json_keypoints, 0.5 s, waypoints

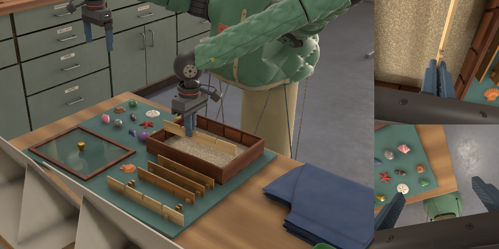R 735 -84 248, 0 0 -100, 0 -100 0, 110. L 739 363 86, 0 3 -100, 99 12 0, 3. Base. Camera 1656 1304 822, -61 -63 -48, -72 69 0
{"right": {"points": [735.3, -84.2, 368.2, 735.1, -19.5, 248.0, 735.0, -149.5, 248.3]}, "left": {"points": [739.6, 359.8, 206.2, 750.8, 364.4, 86.3, 727.8, 361.7, 86.3]}, "base": [0.0, 0.0, 0.000]}

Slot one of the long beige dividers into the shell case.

{"right": {"points": [735.2, -84.2, 368.1, 735.1, -19.3, 248.0, 735.0, -149.3, 248.2]}, "left": {"points": [739.0, 364.1, 194.4, 748.9, 365.9, 74.4, 729.1, 363.5, 74.4]}}
